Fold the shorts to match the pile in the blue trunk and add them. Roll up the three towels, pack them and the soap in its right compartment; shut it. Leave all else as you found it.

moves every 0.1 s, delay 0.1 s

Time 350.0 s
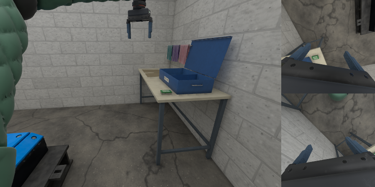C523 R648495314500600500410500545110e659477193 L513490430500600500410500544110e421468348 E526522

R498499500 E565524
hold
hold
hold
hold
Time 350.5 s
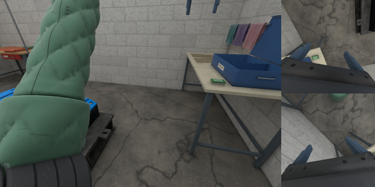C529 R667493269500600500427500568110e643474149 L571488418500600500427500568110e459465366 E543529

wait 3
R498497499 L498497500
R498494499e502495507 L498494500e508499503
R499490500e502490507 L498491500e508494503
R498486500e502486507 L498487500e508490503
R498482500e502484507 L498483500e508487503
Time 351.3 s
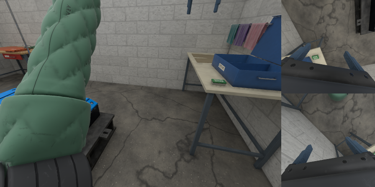C529 R667492268500600500427500568110e643474149 L571487417500600500427500568110e459465366 E543529

R498479500e503481507 L498480499e509484503
R499476500e502478508 L498476499e509481502
R498473499e502477508 L498474500e510481502
R498471499e501476508 L499471500e511480502
R498473500e502477508 L499473500e510481502
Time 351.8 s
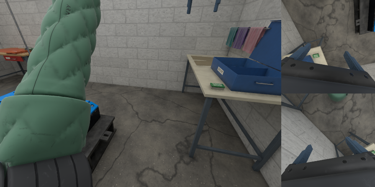C529 R667491268500600500427500568110e643474149 L571486417500600500427500568110e459465366 E543529

R498475500e502477508 L498475499e509480502
R498477500e502478507 L498478499e508481503
R498477500e502478507 L498478500e509481503
R498477500e502478507 L498477500e509482503
R498478500e502478507 L498478500e509481503
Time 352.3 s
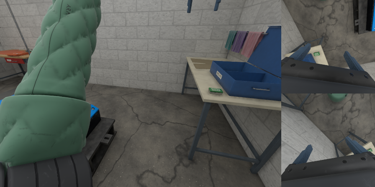C529 R667491268500600500427500568110e642474149 L571486417500600500427500568110e460465365 E543529

R498477499e502478507 L498477499e509481503
R498477499e503478507 L498478500e509482503
R498476500e502477508 L498476500e509481503
R498477500e502477508 L498478500e509481503
R498476500e502477508 L498476499e510481502
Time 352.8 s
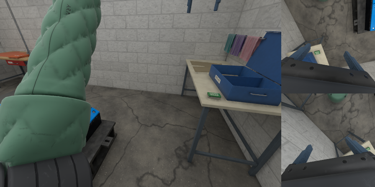C529 R667491268500600500427500568110e642474149 L571486417500600500427500568110e460465365 E543529

R498476500e503478508 L498477499e510481502
R498477500e503478508 L498477499e509482503
R498476499e502477508 L498477500e510481503
R498476499e502477507 L498477500e510481503
R498477500e503477508 L498477500e510481503
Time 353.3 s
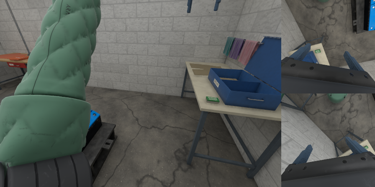C529 R667491268500600500427500568110e642474149 L571486417500600500427500568110e459465365 E543529

R498477500e503478508 L498477500e510481503
R498476500e502477508 L498476500e510481503
R498475500e502477508 L498476499e510481502
R498477499e502478508 L498478499e509482503
R498477499e503478508 L498478500e510482503
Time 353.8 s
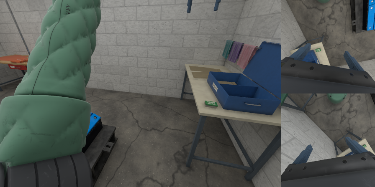C529 R666491268500600500427500568110e642474149 L571486417500600500427500568110e459465365 E543529

R498478500e503478508 L498478500e510482503
R498475500e502476509 L498476500e510480502
R498475500e502476508 L498476499e510481502
R498475499e502477508 L497476499e510481503
R498478499e503478508 L497477500e510482503
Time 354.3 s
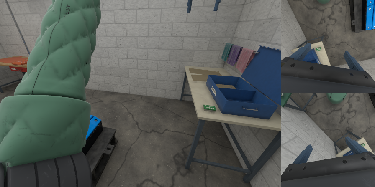C529 R667491268500600500427500568110e642474149 L571486417500600500427500568110e459465365 E543529

R498477500e503477508 L498477500e510481503
R498476500e503476509 L498477500e511481503
R498476500e502476509 L498477500e510481503
R497479500e503478508 L497480500e510482503
R497482500e503479507 L498482499e509482504
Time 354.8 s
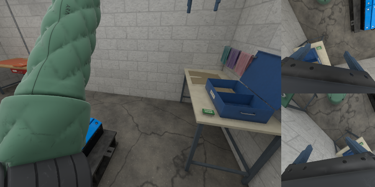C529 R667491268500600500427500568110e642474148 L571486417500600500427500568110e459465365 E543529

R498486499e503483507 L498486499e509487504
R498490499e503489508 L498491499e510494503
R498494500 L497495500e511500503
hold
hold
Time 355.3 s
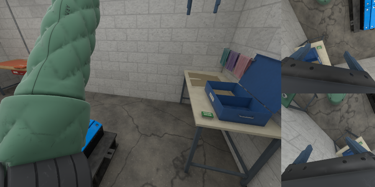C529 R666493268500600500427500568110e642474148 L571488417500600500427500568110e458466366 E543529

hold
hold
hold
B500501499
B501505495
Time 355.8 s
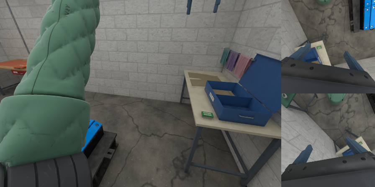C529 R666493268500600500427500568110e642474148 L571487417500600500427500568110e458465365 E543529

B503511489
B505517482
B507523477
B508528472
L497499501 B510533467
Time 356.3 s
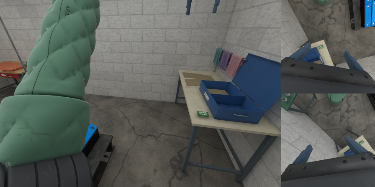C529 R666493268500600500427500568110e643474150 L570488418500600500427500568110e457466365 E543529

B511538461
B513543456
B515547452
B516551448
B517555444
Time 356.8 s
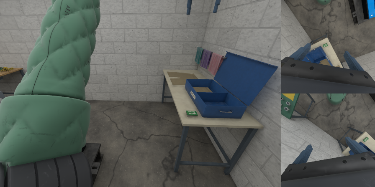C529 R666492268500600500427500568110e645474149 L571487417500600500427500568110e457466363 E543529

B518558441
B520561438
B520562438
B521565434
B522566433
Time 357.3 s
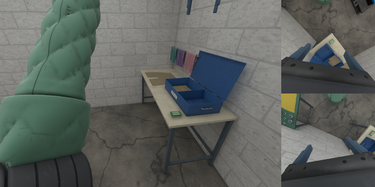C529 R666493268500600500427500568110e646474150 L571487417500600500427500568110e457466362 E543529

B521564434
B522566432
B521565433
B521563436
B520563436
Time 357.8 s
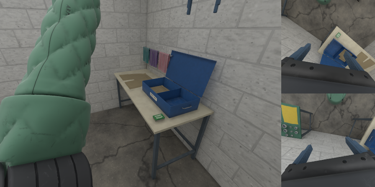C529 R667492268500600500427500568110e646474149 L571488417500600500427500568110e457466362 E543529

B520561437
B519559440
B518556443
B516551448
B515548451
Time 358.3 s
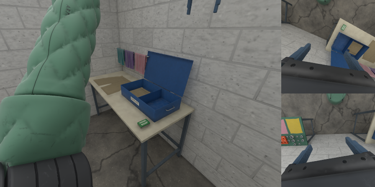C529 R667492268500600500427500568110e646474149 L571488417500600500427500568110e458466362 E543529

B513543456
B512540459
B511535465
B509529470
B507524475
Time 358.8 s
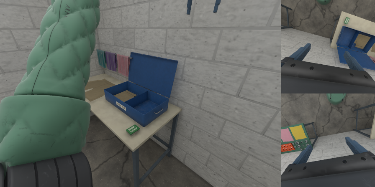C529 R666492268500600500427500568110e644474148 L571487417500600500427500568110e458465363 E543529

B505519481
B504513488
B502507493
hold
R500499497 B500502500
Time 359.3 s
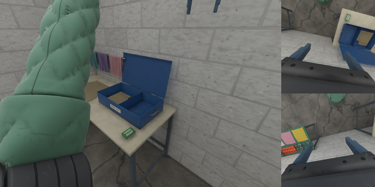C529 R666492267500600500427500568110e643474147 L570488417500600500427500568110e458465364 E543529

B500505500
B500509500
B500512500
B500515501
B500518500
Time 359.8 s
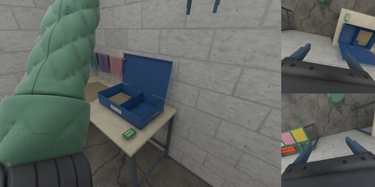C529 R666493268500600500427500568110e642474149 L570487417499600500427500568110e458466366 E543529

B500521500
B500524500
B500526501
B500529501
B500532501
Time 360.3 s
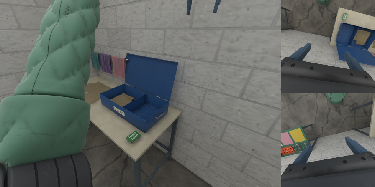C529 R666492268500600500427500568110e643474147 L571487417500600500427500568110e459466365 E543529

B500534500
B500537501
B500541501
B500542501
B500545500
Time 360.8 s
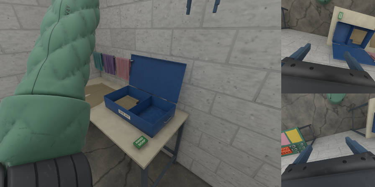C529 R666492268500600500427500568110e643474147 L570488417500600500427500568110e459466364 E543529

B500548501
B500550501
B500552501
B500555501
B500555501
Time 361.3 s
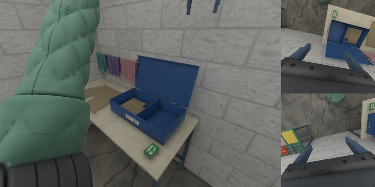C529 R666493268500600500427500568110e644474147 L570487417500600500427500568110e460466364 E543529

B500557501
B500559501
B500562501
B500563501
B500562501
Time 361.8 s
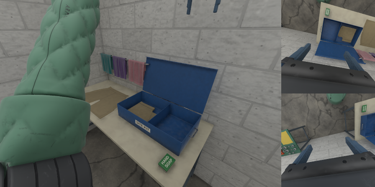C529 R666493268500600500427500569110e644474146 L571487417499600500427500568110e460465364 E543529

B500564501
B500567501
B500568501
B500567501
B500569501
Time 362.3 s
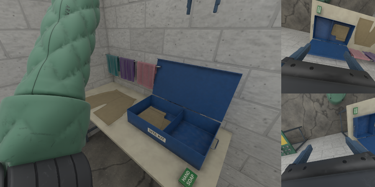C529 R666492268500600500427500568110e645474146 L570487417500600500427500568110e461466363 E543529

B499567501
B499570502
B500569501
B500570501
B500569501
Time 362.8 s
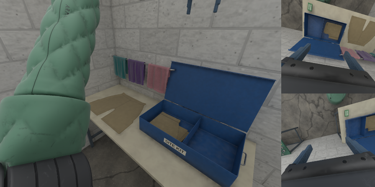C529 R666492267500600500427500568110e645474146 L571487417500600500427500568110e461465363 E543529

B500569501
B500570501
B500569501
B500567501
B500567501
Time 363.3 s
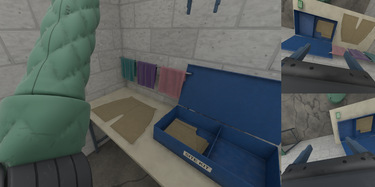C529 R666492268500600500427500568110e645474145 L571488417500600500427500568110e461465363 E543529

B500567502
B500566501
B500565501
B500564501
B500562501
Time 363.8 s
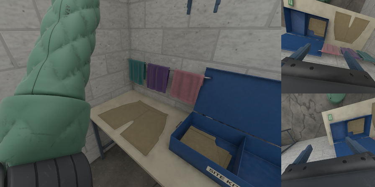C529 R666492268500600500427500568110e645474146 L571487417500600500427500568110e461465363 E543529

B500561501
B500559501
B500557501
B500556501
B500553501
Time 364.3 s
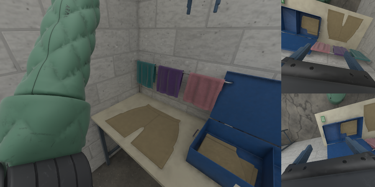C529 R666492268500600500427500568110e644474146 L571487417500600500427500568110e461465363 E543529

B500550501
B500549501
B500547501
B500545501
B500543500
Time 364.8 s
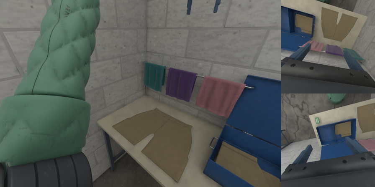C529 R666492268500600500427500568110e644474146 L571487417500600500427500568110e460465364 E543529

B500539500
B500536501
B500534501
B500532500
B500529500
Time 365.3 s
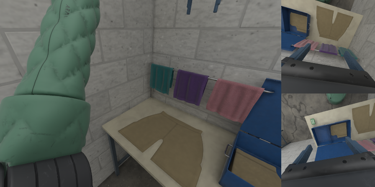C529 R666492268500600500427500568110e644474147 L571488417500600500427500568110e460465364 E543529

B500527501
B500524500
B500520500
B500517500
B500514501
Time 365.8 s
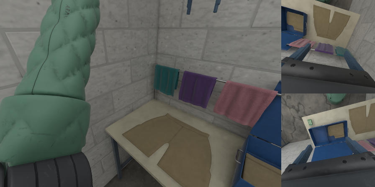C529 R666492268500600500427500568110e643474147 L571488417500600500427500568110e459465364 E543529

B500511500
B500509500
B500505500
hold
hold
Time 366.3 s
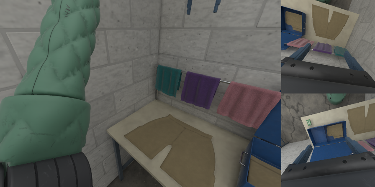C529 R666492268500600500427500568110e643474148 L571488417500600500427500568110e459465365 E543529

hold
hold
hold
hold
hold
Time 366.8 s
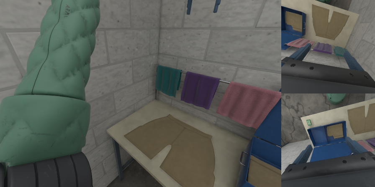C529 R666492268500600500427500568110e642474148 L571487417500600500427500568110e458465366 E543529

E492502
E468510
E435522
E401533
E379541
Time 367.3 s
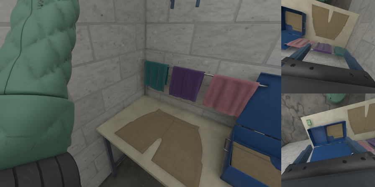C532 R659491292500600500418500557110e652473170 L542486426500600500418500557110e438464358 E535531

E375542
E390537
E421526
hold
hold
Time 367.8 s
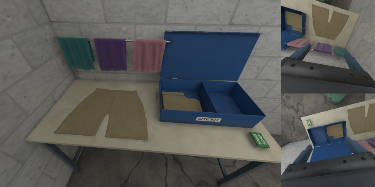C543 R599487368500600500400500505110e659469261 L429482419500600500400500504110e377460306 E502542

hold
hold
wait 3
R493514504501503500496e502512519 L503517499500492500496e496515515
R487530510501505500493e507524531 L507534500500485500493e491519517
R484540515501507501500e509532537 L509546503500481500500e493517515
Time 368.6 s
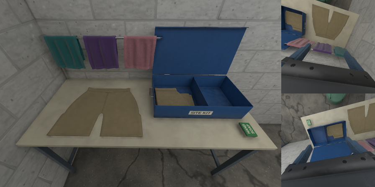C544 R592488372500600501400500502110e658470269 L422483416500600500400500497106e373461302 E500543

R484538516501507501491e505524530 L510543505500481500496e500509511
R485539513502507501500e500515523 L510543502500481500500e496515514
R485537511502507500496e496508519 L510541499501481499497e493520517
R484535510502506501500e494506519 L509541498501481499500e494521518
R483536511502506501497e493505521 L508541499500481499496e495525522
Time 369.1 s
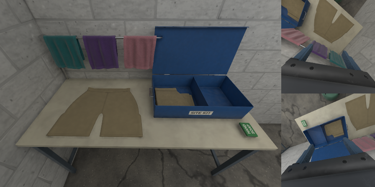C544 R585509380499600503401499514096e661481279 L428507417499600500407499463096e367468305 E500543

R484536513501507501500e492505522 L509542501500482500500e498523522
R485538514501507500496e491505523 L510544503500482500497e500522522
R485538515502507500500e491506523 L511544503500481500500e501521521
R486538514502507501497e493512525 L510543502500481499496e497528523
R485537513502507501500 L510541500500482499500e499525521
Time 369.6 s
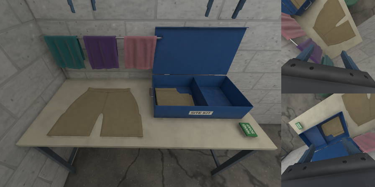C544 R578529388499600505403498526089e660483287 L433530419500600500425499434089e364478312 E500543

R485537512502506501496 L510542500500482500497
R484536512502506501500 L511541500500481500500
R485537512501507501496 L510542501501481500496
R486537513501507501500e490519531 L510543502501481500500e508519521
R485537514502507500497e491523532 L510543502500481500497e508521522
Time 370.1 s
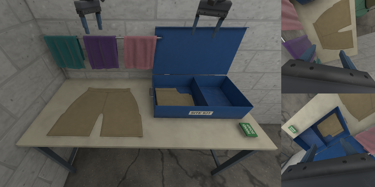C544 R570549395498600508407495537078e657488296 L439552420500600500451500413078e363486318 E500543

R485538514502506500500e489519530 L510543502500481499500e504530524
R484537514502506501496e485512528 L510542502500481499496e505529523
R485536513502507501500e484510526 L509542501500482500500
R485536512502507501497e483510527 L510541500500482500497
R486536511502506501500e482511528 L510541500501482500500
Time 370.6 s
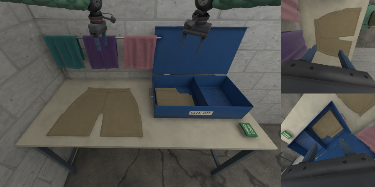C544 R563570403499599510413494548071e653495307 L445575421500600499483499402071e364496325 E500543

R487537512502507501496 L511541501501481500496e508531523
R486538513502507500500 L511543502500481500500e508536524
R485537515501507500497e482522531 L509544503500481500497e512530522
R484537514501506501500 L510542503501482500500e518520521
R486538513502507501496 L511542501501481500496e517521520
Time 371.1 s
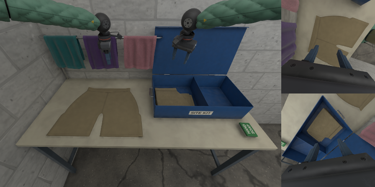C544 R556590410499599513419492558061e646501319 L450598423500600500516500401061e367506333 E500543

R486536512502507501500 L511540500500482499500e511534521
R486535512502506501497 L510541500500482499497e511538521
R486536513502506500500e480527528 L509542501500481500500
R485537513502507500496e484539528 L510542502501481500496
R486537514502507501500e483538527 L511542503501481500500
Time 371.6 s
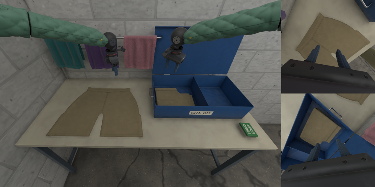C544 R548610418500599516427489567054e638509330 L456621424500600499548499412054e372517340 E500543

R488535513502506501500 L511540502500483500500
R492522507 L507524500500489500500
R497507501 L502507498
hold
R499496497500501500500
